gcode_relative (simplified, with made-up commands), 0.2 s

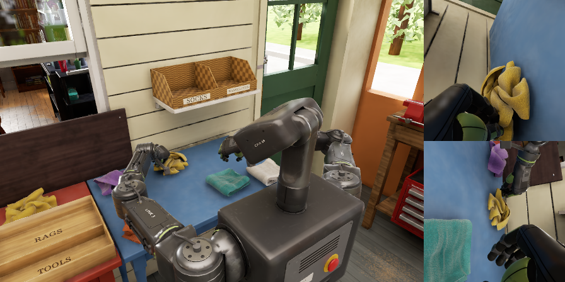R 507 -208 925, 40 -39 -83, 70 71 0, 30, tips 15 24 124, 21 69 126, 4 70 125, -13 70 122, -28 72 109. L 743 22 855, 54 8 -84, -34 93 -13, 0, tips 16 -46 124, 20 -61 126, 6 -46 125, -13 -47 122, -28 -49 110. Base. Camera -300 399 1536, 75 -47 -46, -54 -84 -2

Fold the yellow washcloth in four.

T1 G91 G1 X1.2 Y0.0 Z-0.7 A0.0 B0.0 C0.0 S29.9
T2 G91 G1 X0.9 Y0.0 Z-1.0 A0.0 B0.0 C0.0 S0.3
